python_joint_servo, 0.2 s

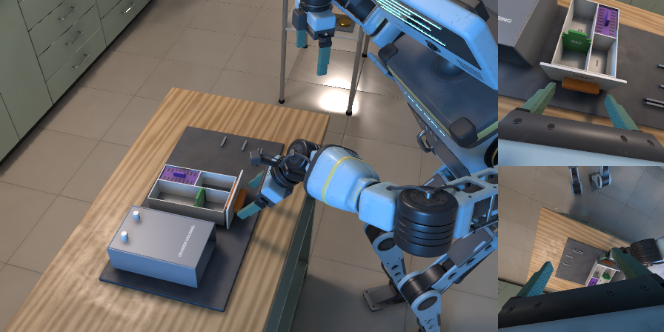R joints 161 34 -84 99 -52 110 -106, 406 -148 335, 0 0 -100, 0 100 0, 110. L joints 135 18 -108 100 63 -51 -117, 597 -26 52, 53 -33 -78, -54 -84 -1, 92. Torso joints 324. Base. Camera 849 778 981, -22 -68 -70, -95 31 -1
right.servo_j([2.816, 0.592, -1.472, 1.730, -0.905, 1.913, -1.853])
right.gripper.move(0.110)
left.servo_j([2.348, 0.316, -1.893, 1.740, 1.100, -0.885, -2.045])
left.gripper.move(0.092)
torso.move(0.324)
base.move(0.000, 0.000, 0.000)

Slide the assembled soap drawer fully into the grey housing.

left.servo_j([2.294, 0.376, -1.888, 1.848, 0.801, -0.866, -1.850])
